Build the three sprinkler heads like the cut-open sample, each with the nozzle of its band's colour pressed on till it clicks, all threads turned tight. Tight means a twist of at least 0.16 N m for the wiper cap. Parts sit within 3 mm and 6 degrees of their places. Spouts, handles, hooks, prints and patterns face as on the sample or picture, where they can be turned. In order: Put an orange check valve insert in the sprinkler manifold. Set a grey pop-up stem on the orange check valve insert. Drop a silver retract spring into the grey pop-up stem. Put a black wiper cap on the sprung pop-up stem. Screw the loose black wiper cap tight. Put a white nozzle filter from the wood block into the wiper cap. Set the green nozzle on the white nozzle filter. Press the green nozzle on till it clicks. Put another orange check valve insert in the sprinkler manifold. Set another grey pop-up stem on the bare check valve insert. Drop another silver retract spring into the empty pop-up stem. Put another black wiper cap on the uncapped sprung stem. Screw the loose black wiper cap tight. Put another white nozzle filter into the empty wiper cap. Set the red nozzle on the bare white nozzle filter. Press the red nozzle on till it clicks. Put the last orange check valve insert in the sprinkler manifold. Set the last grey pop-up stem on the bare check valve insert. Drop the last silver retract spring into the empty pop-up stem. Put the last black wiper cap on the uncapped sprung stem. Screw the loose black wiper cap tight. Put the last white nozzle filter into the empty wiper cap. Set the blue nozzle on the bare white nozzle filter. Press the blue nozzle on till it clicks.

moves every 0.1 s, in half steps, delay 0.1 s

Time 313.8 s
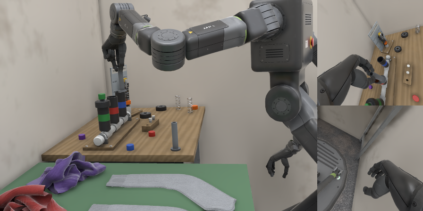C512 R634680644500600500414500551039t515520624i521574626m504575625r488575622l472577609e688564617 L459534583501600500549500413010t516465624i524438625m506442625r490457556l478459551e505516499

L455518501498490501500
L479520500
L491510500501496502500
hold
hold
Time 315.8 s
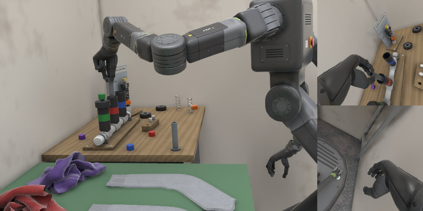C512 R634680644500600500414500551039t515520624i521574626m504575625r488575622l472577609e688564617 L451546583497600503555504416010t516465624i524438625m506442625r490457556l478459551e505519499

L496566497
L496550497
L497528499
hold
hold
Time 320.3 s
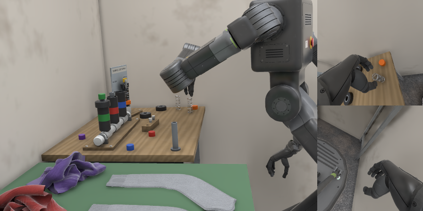C512 R634680644500600500414500551039t515520624i521574626m504575625r488575622l472577609e688564617 L533575655500600500518500402039t515480625i524426626m507426625r490460566l478461559e513543557

L499530498500506500500t500494500i500506500m500505500
L499530498t500495500i500507500m500505500
L497524499500500500500t500495500i500506500m500505500
L497514499t500495500i500507500m500505500
L497506499500496500500t500495500i500507500m500506500
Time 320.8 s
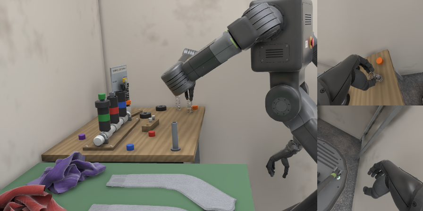C512 R634680644500600500414500551039t515520624i521574626m504575625r488575622l472577609e688564617 L533581655500600500516500401021t515472625i524437626m507434626r490460566l478461559e514545556

Lt500498499i500502499m500501499
Lt500493498i499502499m500503499r500500499l501500499
L496502500499498498500t501487496i499504498m499504498r500500497l501500497
L496494500t501485496i498506498m499506498
L497482499m500507497r500500497l501500497
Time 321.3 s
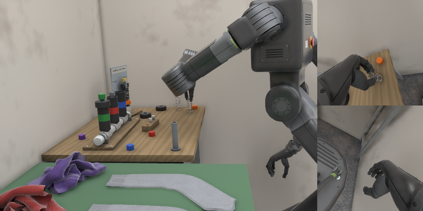C512 R634680644500600500414500551039t515520624i521574626m504575625r488575622l472577609e688564617 L533581655500600500518500402018t515470624i524439626m506435626r490460564l479461558e514545556

L489468492502498499500i499507498m500508497r500500497l501500498
L474460480500496500500l500500498
L452452460500492500500r500500497l500500498
L433448442500490500500e466468448
L418446430500490500500i498506498r500499497l500499498
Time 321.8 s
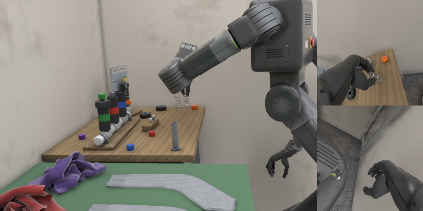C512 R634680644500600500414500551039t515520624i521574626m504575625r488575622l472577609e688564617 L527573650500600500522500402017t515470624i524440625m506435625r490460560l479461554e511543554

L413448426500488500500
L413450426500488500500
L414454428499488498500r499499499l500499498
L413456426499488498500
L411456425500488500500
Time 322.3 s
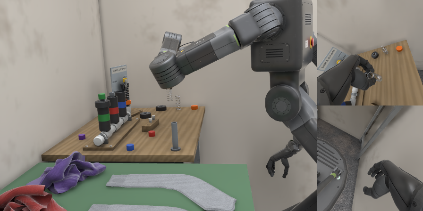C512 R634680644500600500414500551039t515520624i521574626m504575625r488575622l472577609e688564617 L507560632500600500531500405017t515470624i524440625m506435625r490459557l478459552e504535536

L412456424500488500500r500499499
L413458426500488500500
L411458425500488500500
L411460425500490500500
L411460425498488501500e498464445
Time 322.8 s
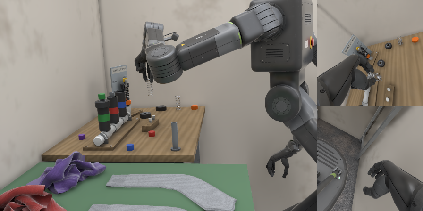C512 R634680644500600500414500551039t515520624i521574626m504575625r488575622l472577609e688564617 L486550614500600501541501409017t515470624i524440625m506435625r490458556l478459551e502528519

L410462423497488499500
L410462423499488498500
L410464423500488500500
L413468426500488500500
L415472429500490500500
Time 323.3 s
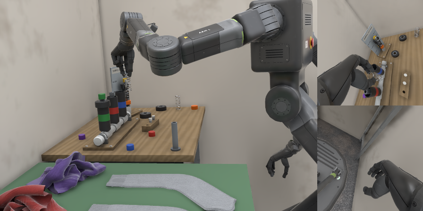C512 R634680644500600500414500551039t515520624i521574626m504575625r488575622l472577609e688564617 L465540595500600500549500413017t515470624i524440625m506435625r490458556l478459551e502521508

L426482437500490500500
L443492451
L464500470498496501500
L481502485500498500500
hold
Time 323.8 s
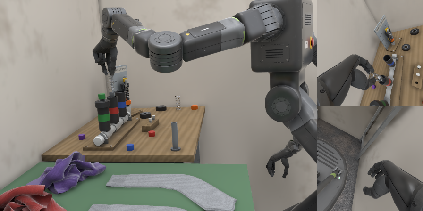C512 R634680644500600500414500551039t515520624i521574626m504575625r488575622l472577609e688564617 L451537583500600500554500416017t515470624i524440625m506435625r490458556l478459551e503518503

hold
hold
L501506502498500505500
L505512504496500509500
L506520503
L501524502499500503500
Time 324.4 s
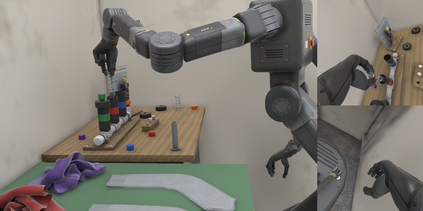C512 R634680644500600500414500551039t515520624i521574626m504575625r488575622l472577609e688564617 L452538584497600499555501416017t515470624i524440625m506435625r490458556l478459551e503518503

L497540499
L496554500
L497566499
L497570499e512516485
L497562499
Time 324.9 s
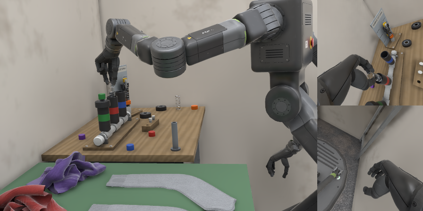C512 R634680644500600500414500551039t515520624i521574626m504575625r488575622l472577609e688564617 L452548584496600499555501416017t515470624i524440625m506435625r490458556l478459551e505522501

L496546497
L497526499t500487496i499505498r500499499l500499500
hold
hold
hold
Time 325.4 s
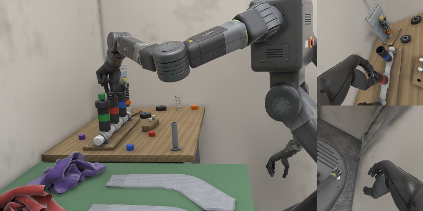C512 R634680644500600500414500551039t515520624i521574626m504575625r488575622l472577609e688564617 L452558584496600498555501416017t514470624i524440625m506435625r490457556l478458551e506525499

L496500500500502500500t500494498i500503499m500504498
Lt501500500i500500501m500501500
L496500500500502500500t500501500i500499500m500499500
L497500499500502500500t500501500i500498500m500498500
L497500499t500501500i500497500m500497500
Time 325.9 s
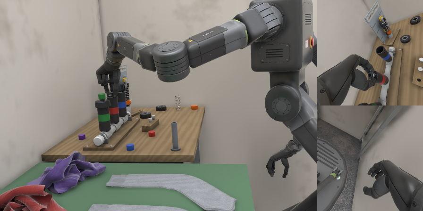C512 R634680644500600500414500551039t515520624i521574626m504575625r488575622l472577609e688564617 L452558584496600498554501416020t515472624i524439626m506434626r490457556l478458551e506525500

L497496499500500500500t500502500i500497500m500497500
L497490499500498500500t500508500i500490500m500493500r500501504l500501501
L497480499500496500500t500513500i500485500m500488500l501503503
L497470499t500516500i500482500m500484500r500502507l501503505
L497464504t500515500i500484500m500485500r500501504l501501506
